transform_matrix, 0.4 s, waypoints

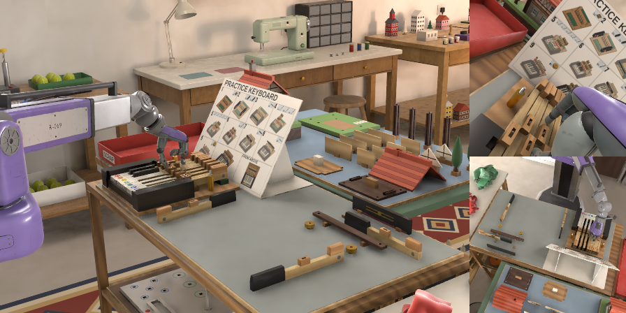R 634 465 76, 1 -1 -100, 100 9 1, 22, tips 15 17 122, 15 74 123, 6 36 83, -8 31 75, -18 32 68. Base. Camera -21 -1326 714, 41 86 -31, 90 -44 -4
matrix: -0.092 0.996 0.014 0.634 0.996 0.092 -0.012 0.465 -0.013 0.013 -1.000 0.076; gripper: 0.022; thumb: 0.015 0.017 0.122; index: 0.015 0.074 0.123; middle: 0.006 0.036 0.083; ring: -0.008 0.031 0.075; little: -0.018 0.032 0.068
base: 0.000 0.000 0.000

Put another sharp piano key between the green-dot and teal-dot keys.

matrix: -0.106 0.994 -0.003 0.623 0.994 0.106 -0.041 0.409 -0.040 -0.007 -0.999 0.106; gripper: 0.019; thumb: 0.015 0.021 0.122; index: 0.015 0.075 0.123; middle: 0.006 0.037 0.087; ring: -0.009 0.032 0.078; little: -0.018 0.033 0.071
